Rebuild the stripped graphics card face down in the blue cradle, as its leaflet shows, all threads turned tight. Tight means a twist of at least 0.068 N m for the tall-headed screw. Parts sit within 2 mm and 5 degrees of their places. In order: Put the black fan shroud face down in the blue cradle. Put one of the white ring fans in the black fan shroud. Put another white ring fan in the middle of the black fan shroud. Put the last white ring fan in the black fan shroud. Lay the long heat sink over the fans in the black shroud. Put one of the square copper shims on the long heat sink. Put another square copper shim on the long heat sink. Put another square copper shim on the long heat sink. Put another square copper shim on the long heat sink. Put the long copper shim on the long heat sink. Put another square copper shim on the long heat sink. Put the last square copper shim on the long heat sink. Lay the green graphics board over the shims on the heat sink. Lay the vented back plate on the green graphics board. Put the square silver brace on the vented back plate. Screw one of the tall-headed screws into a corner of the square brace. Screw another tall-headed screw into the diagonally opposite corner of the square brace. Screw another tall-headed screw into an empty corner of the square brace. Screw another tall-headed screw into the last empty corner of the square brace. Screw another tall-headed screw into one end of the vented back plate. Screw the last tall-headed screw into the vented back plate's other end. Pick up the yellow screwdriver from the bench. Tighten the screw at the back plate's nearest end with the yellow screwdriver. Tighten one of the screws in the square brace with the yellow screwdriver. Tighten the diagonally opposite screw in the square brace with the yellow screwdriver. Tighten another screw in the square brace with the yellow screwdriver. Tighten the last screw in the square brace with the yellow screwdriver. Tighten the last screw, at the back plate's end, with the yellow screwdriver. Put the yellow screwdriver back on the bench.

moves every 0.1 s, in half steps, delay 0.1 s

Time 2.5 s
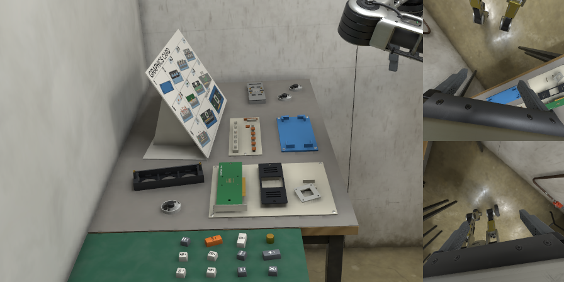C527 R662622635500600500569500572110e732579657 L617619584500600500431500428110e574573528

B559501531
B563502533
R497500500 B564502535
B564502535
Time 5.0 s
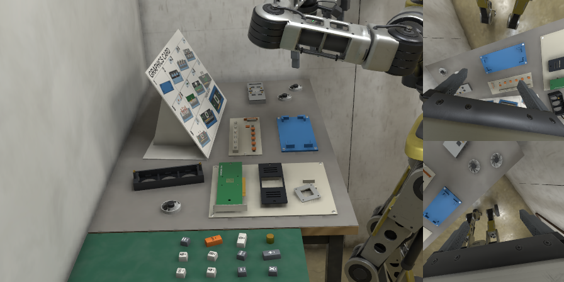C527 R589622665500600500551500586110e649579703 L558621610503599511445511417110e527576539

L503500550531514495500
L503498555535518497500
L503494558541520500500
L503486561545520501500e496526484
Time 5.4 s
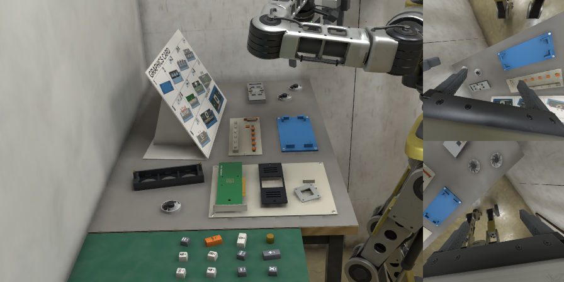C527 R589622665500600500550500586110e649579703 L558621621509594534436531430110e525581538

L500478564548520501500
L500472564552522506500
L497462561556522510500
L492450558560522514500
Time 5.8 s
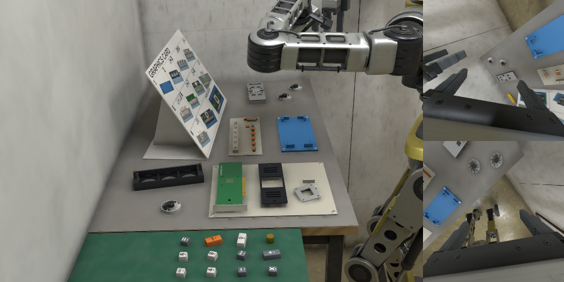C527 R589622665500600500551500586110e649579703 L559616635514575564425551457110e524588535

L487440551565522521500
L482432542567520530500
L475422532571516540500
L466414519572512553500
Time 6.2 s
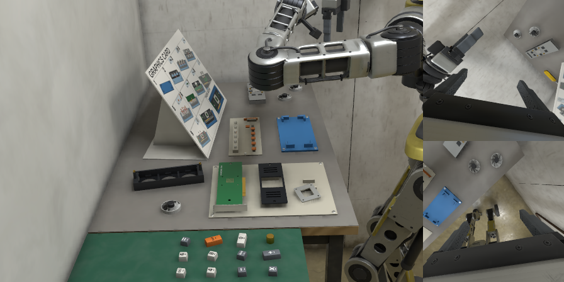C527 R589622665500600500550500586110e649579703 L555602646516540590412546495110e525597530

L459408503573508565500
L454406486573502582500
L453412471571494598500
L459422459565488609500
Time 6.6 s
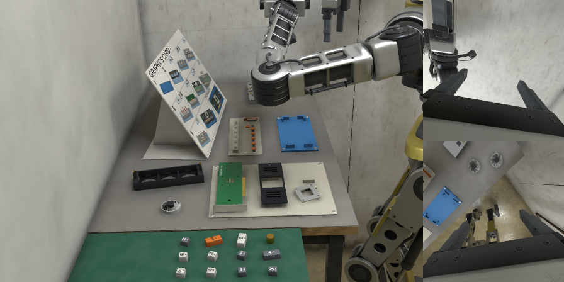C527 R589622665500600500550500586110e649579703 L546582645512494599401489511110e526604523

L469438453557484615500
L480456450549482619500
L490478449545480623500
L498498452539480625500
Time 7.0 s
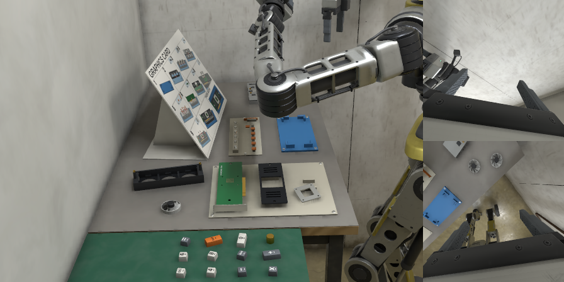C527 R589622665500600500550500586110e649579703 L541571636518468593437423486110e528607515

L504522455532482627500
L504542458525484625500
L501562458521490624500
L495580457515496623500
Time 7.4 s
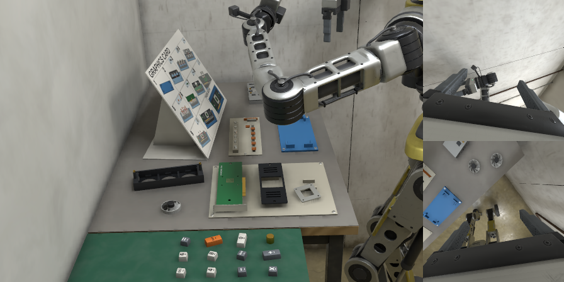C527 R589622665500600500551500586110e649579703 L541576625539475589538417460110e531608508

L487596457508500619500
L477606453501506615500
L465612445496512609500
L453614437488516603500
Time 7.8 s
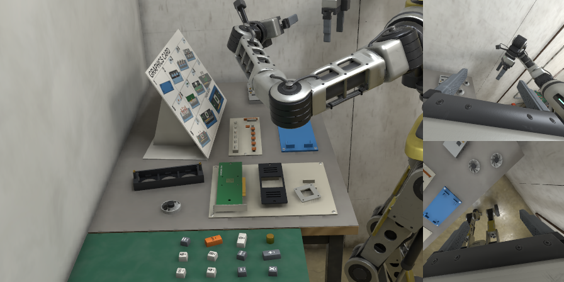C527 R589622665500600500551500586110e649579703 L537598614548511587587479454110e534607501

L445614428481518596500e513494476
L438610421475522587500e515498475
L433602412471526577500e512496480
L430590404467526570500e512492480
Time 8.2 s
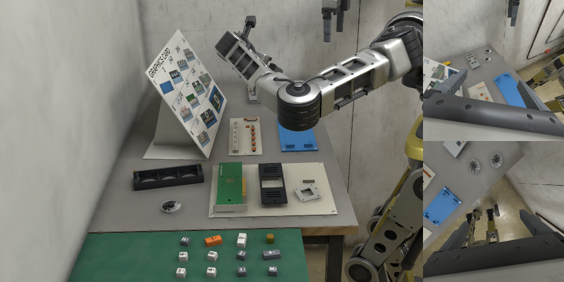C527 R589622665500600500550500586110e649579703 L525622598538555575574530440110e537606495

L433580398465526561500e513492479
L436568395463526551500e510494485
L440554394461526543500e510494485
L445542395460524536500e510492485
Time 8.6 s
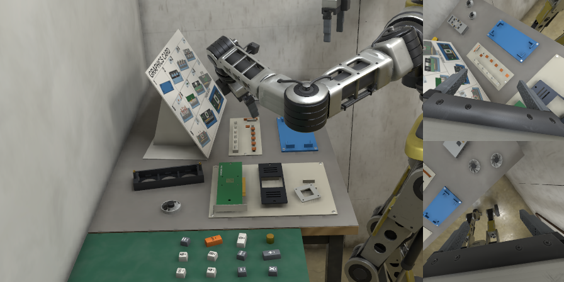C527 R589622665500600500550500586110e649579703 L510639575520584550544538418110e540604490

L451532400462520530500e509496489
L458524407464518523500
L467518416467516518500
L472510424471514513500
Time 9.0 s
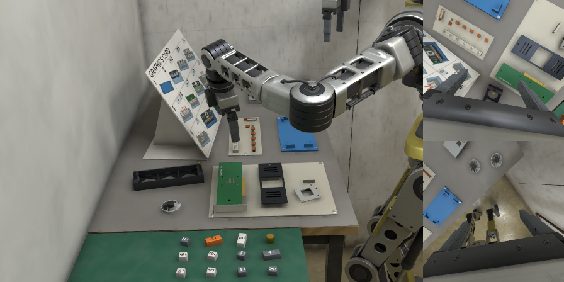C527 R589622665500600500550500586110e649578704 L500645553507597522524520405110e542603487

L479506434476510509500
L483502444479508507500
L487500457483506505500
L492500472489504505500
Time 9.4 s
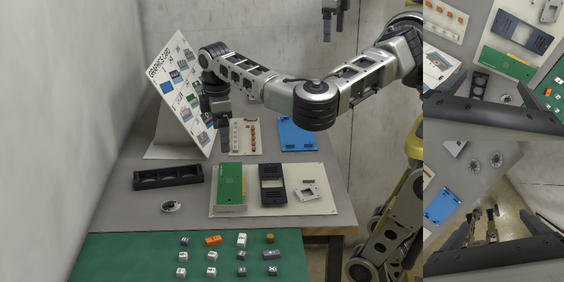C527 R589622665500600500550500586110e649579704 L496646541502600506516506401110e544601485

L496500482493502501500
L499500493497502500500
hold
hold
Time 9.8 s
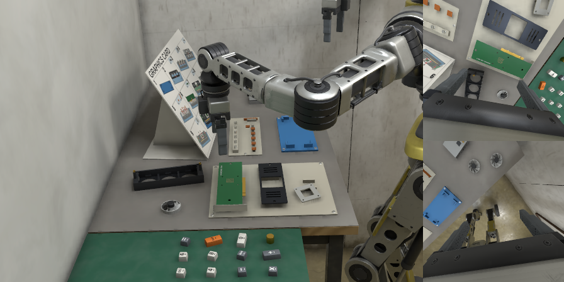C527 R589622665500600500551500586110e649578704 L495646536500600500513500401110e544601485

hold
L491508505500500500468
L480516511
L460530519
L444542528
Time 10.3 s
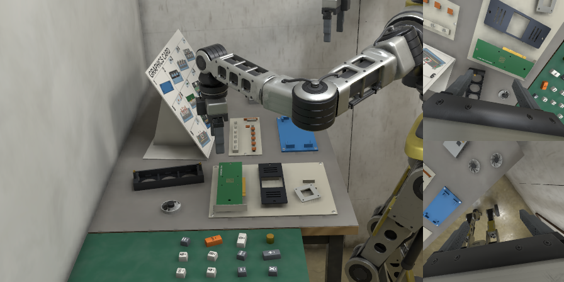C527 R589622665500600500551500586110e649578704 L493648537500600500513500401077e543602486

L436548534
L434548535
L443542530
L453534523
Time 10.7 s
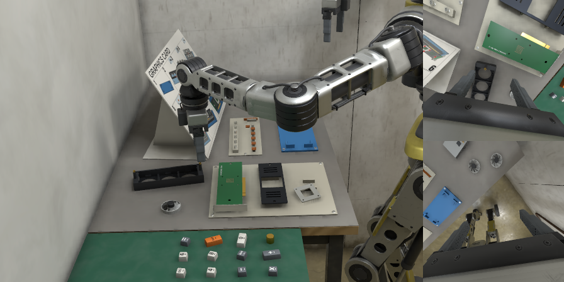C527 R589622665500600500550500586110e649578704 L479658544501600500513500401078e535608499

L466524516
L480514511
L491506505
hold
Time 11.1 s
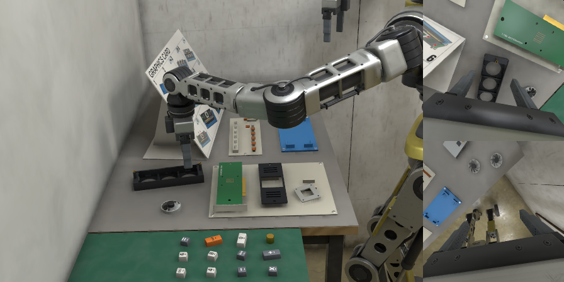C527 R589622665500600500550500586110e649578704 L472664548500600500513500401078e531610508

L499500499500498500500
hold
hold
hold
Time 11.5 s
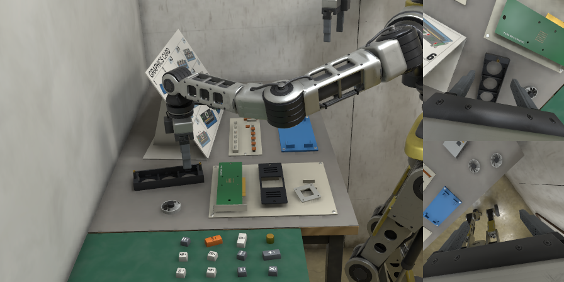C527 R589622665500600500550500586110e649578704 L471664548500600500514500401078e531610508

hold
L499512499
L499524496
L500540497500502500500
L500548500
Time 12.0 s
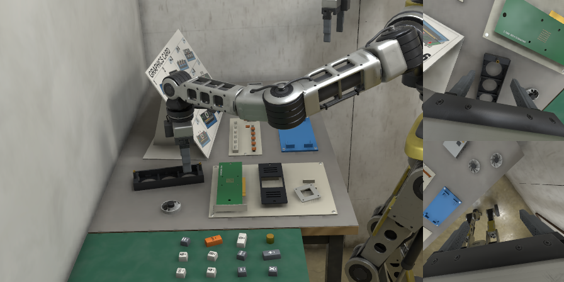C527 R589622665500600500550500586110e649578704 L471667547500600500514500401078e531611508

L500542500
L499528501
hold
L500504500
